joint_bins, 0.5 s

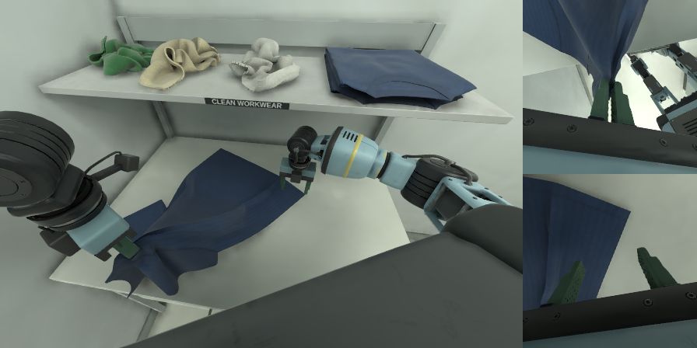R joints 77 41 -71 87 -111 89 -105, 517 -270 882, 0 -1 -100, -54 -84 1, 74. L joints 108 44 -81 131 99 -97 36, 333 161 1083, 0 0 -100, -78 -63 0, 6. Torso joints 486. Base. Head -17 46. Camera 131 -24 1411, 67 -21 -72, -30 -96 0

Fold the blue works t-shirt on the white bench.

133 91 131 51 120 116 157 149 128 128 128 128 128 128 128 11 128 128 128 128 128 128
